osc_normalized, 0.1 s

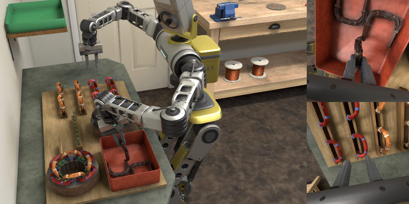R 404 -284 172, 0 0 -100, 100 2 0, 32. L 361 264 98, -23 0 -97, 97 2 -23, 12. Base. Camera 509 1409 1028, -20 -81 -54, -97 25 -1

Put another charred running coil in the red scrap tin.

[0.000, 0.000, 0.000, 0.000, 0.000, 0.000, 0.41, 0.000, 0.000, 0.000, 0.000, 0.000, 0.000, 0.42, 0.000, 0.000, 0.000]
